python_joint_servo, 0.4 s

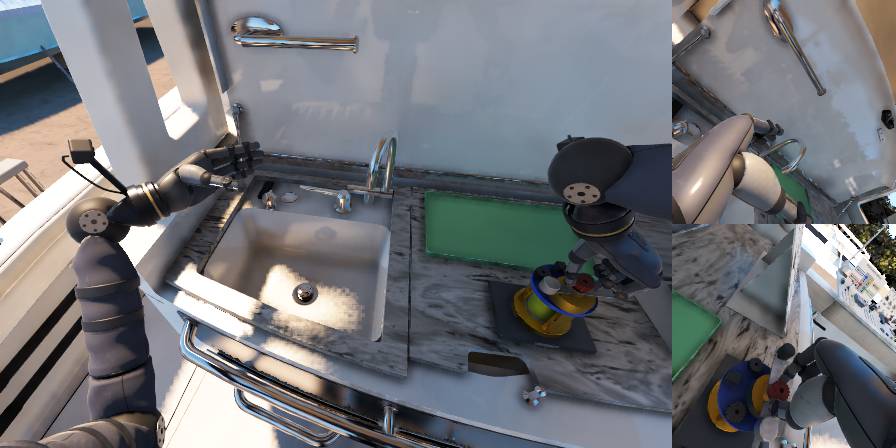R joints 117 54 -120 118 86 -111 158, 433 -336 151, 1 0 -100, -16 -99 0, 10, tips 15 30 125, 15 64 125, 7 44 63, -10 43 56, -22 41 51. L joints 15 14 21 118 80 -70 55, 520 205 256, 14 -99 7, -99 -13 8, 96, tips 15 12 123, 21 -106 124, 4 -106 125, -13 -107 122, -28 -104 102. Torso joints 730. Base. Camera 131 11 542, 69 8 -72, 12 -99 0
right.servo_j([2.040, 0.939, -2.086, 2.066, 1.509, -1.931, 2.752])
right.gripper.move(0.010)
right.move_thumb(0.015, 0.030, 0.125)
right.move_index(0.015, 0.064, 0.125)
right.move_middle(0.007, 0.044, 0.063)
right.move_ring(-0.010, 0.043, 0.056)
right.move_little(-0.022, 0.041, 0.051)
left.servo_j([0.260, 0.242, 0.371, 2.053, 1.390, -1.230, 0.967])
left.gripper.move(0.096)
left.move_thumb(0.015, 0.012, 0.123)
left.move_index(0.021, -0.106, 0.124)
left.move_middle(0.004, -0.106, 0.125)
left.move_ring(-0.013, -0.107, 0.122)
left.move_little(-0.028, -0.104, 0.102)
torso.move(0.730)
base.move(0.000, 0.000, 0.000)

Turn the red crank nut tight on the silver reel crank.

right.servo_j([2.111, 0.953, -2.164, 2.128, 1.445, -1.862, 2.631])
right.gripper.move(0.016)
right.move_thumb(0.016, 0.025, 0.125)
right.move_index(0.015, 0.068, 0.125)
right.move_middle(0.007, 0.045, 0.063)
right.move_ring(-0.010, 0.044, 0.055)
right.move_little(-0.021, 0.041, 0.052)
left.servo_j([0.259, 0.241, 0.370, 2.054, 1.389, -1.230, 0.967])
